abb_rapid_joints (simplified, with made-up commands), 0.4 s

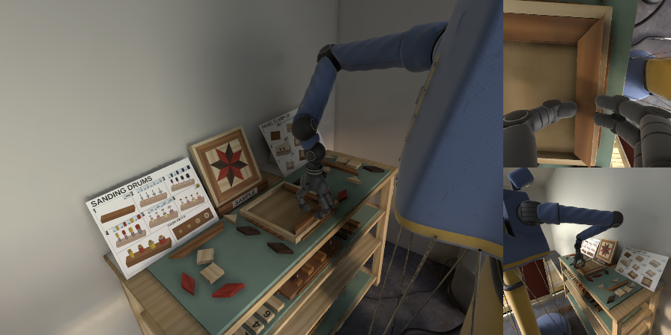R joints 84 38 -120 130 -64 -26 12, 468 -156 55, 1 3 -100, -97 25 -1, 25, tips 0 -27 159, 15 21 160, -15 21 160. Torso joints 892. Camera 133 752 773, 49 -74 -46, -86 -51 -10
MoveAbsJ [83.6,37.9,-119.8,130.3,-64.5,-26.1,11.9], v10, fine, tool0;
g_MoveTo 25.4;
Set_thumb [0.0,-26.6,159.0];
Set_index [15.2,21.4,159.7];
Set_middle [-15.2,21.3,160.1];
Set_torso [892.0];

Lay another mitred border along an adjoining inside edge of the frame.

MoveAbsJ [83.2,36.3,-120.3,129.3,-65.7,-26.1,13.3], v20, fine, tool0;
g_MoveTo 11.2;
Set_thumb [0.0,-19.3,155.4];
Set_index [15.2,17.0,158.1];
Set_middle [-15.2,17.0,158.5];
